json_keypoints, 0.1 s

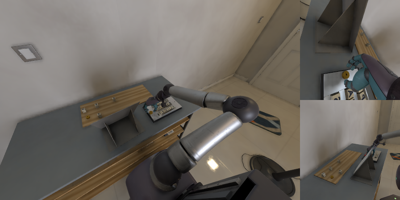R 434 -149 807, 0 0 -100, 62 78 0, 39, tips 12 20 124, 27 74 125, 5 73 125, -10 41 59, -22 40 53. Base. Head -31 44. Camera 11 110 1410, 61 -36 -70, -51 -86 0
{"arm": {"points": [434.2, -149.4, 927.1, 416.0, -171.9, 807.0, 452.4, -125.9, 807.2], "thumb": [12.2, 20.1, 123.9], "index": [26.8, 74.4, 125.1], "middle": [5.1, 72.9, 124.6], "ring": [-9.6, 40.6, 58.9], "little": [-22.0, 40.2, 53.5]}, "base": [0.0, 0.0, 0.000], "head": [-0.537, 0.776]}

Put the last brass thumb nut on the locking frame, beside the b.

{"arm": {"points": [441.6, -146.1, 951.7, 420.5, -169.9, 831.9, 459.7, -122.0, 831.4], "thumb": [15.2, 19.1, 123.9], "index": [23.8, 74.4, 125.1], "middle": [6.1, 74.9, 124.7], "ring": [-9.6, 40.4, 62.2], "little": [-21.2, 39.5, 57.8]}, "base": [0.0, -0.1, 0.000]}
